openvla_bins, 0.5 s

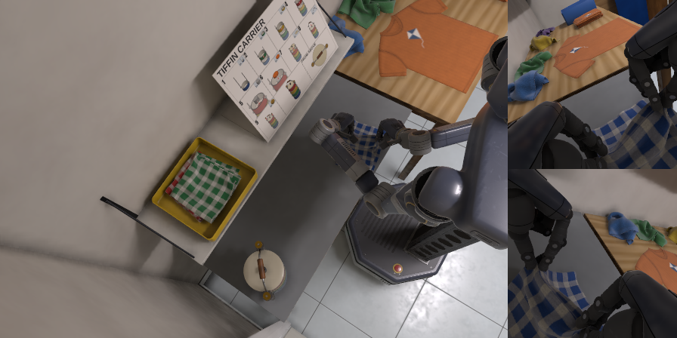R 483 -120 1455, -7 33 94, -22 -93 31, 0, tips 14 37 125, 26 46 124, 6 50 125, -10 43 56, -22 42 51. L 367 -141 1476, 35 38 86, -49 86 -18, 0, tips 16 -38 126, 25 -52 126, 9 -52 126, -10 -43 56, -22 -42 51. Base. Camera 1484, -13 -34 -93

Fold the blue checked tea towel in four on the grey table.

126 114 109 123 116 95 0 128 128 128 128 128 128 128 128 128 128 128 128 128 128 128 124 130 101 123 114 91 0 128 128 128 128 128 128 128 128 128 128 128 128 128 128 128 128 128 128
